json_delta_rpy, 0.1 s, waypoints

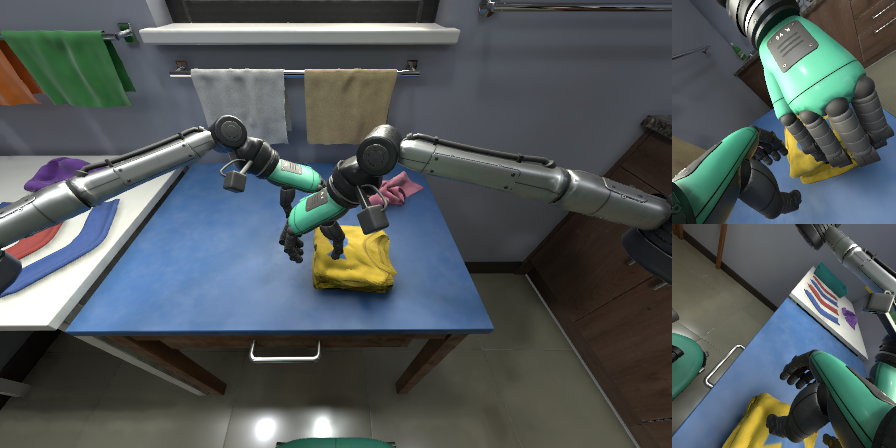R 452 35 865, 0 -6 -100, 0 100 -6, 52, tips 15 13 124, 21 80 125, 4 80 125, -12 81 121, -28 83 109. L 564 55 855, 1 -10 -100, -15 98 -10, 52, tips 15 -14 124, 21 -80 125, 4 -80 125, -12 -80 122, -28 -82 109. Base. Head 0 33. Camera 182 0 1218, 70 0 -71, 0 -100 0

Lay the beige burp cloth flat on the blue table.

{"right": {"position": {"x": -1.0, "y": -2.8, "z": 8.1}, "rotation": {"roll": 0.3, "pitch": 0.5, "yaw": -0.9}, "thumb": {"thumb_x": 0.1, "thumb_y": -0.3, "thumb_z": 0.0}, "index": {"index_x": 0.0, "index_y": 0.2, "index_z": 0.0}, "middle": {"middle_x": 0.0, "middle_y": 0.1, "middle_z": 0.0}, "ring": {"ring_x": 0.0, "ring_y": 0.2, "ring_z": 0.0}, "little": {"little_x": 0.0, "little_y": 0.5, "little_z": -0.1}}, "left": {"position": {"x": 1.7, "y": 3.3, "z": 6.9}, "rotation": {"roll": 0.0, "pitch": 0.0, "yaw": -0.5}, "thumb": {"thumb_x": 0.1, "thumb_y": 0.3, "thumb_z": 0.0}, "index": {"index_x": 0.0, "index_y": -0.2, "index_z": 0.0}, "middle": {"middle_x": 0.0, "middle_y": -0.1, "middle_z": 0.0}, "ring": {"ring_x": 0.0, "ring_y": -0.2, "ring_z": 0.0}, "little": {"little_x": 0.1, "little_y": -0.2, "little_z": 0.0}}, "base": {"forward": -0.1, "left": -0.8, "turn_left": 0.0}, "head": {"pan": -0.3, "tilt": 0.0}}
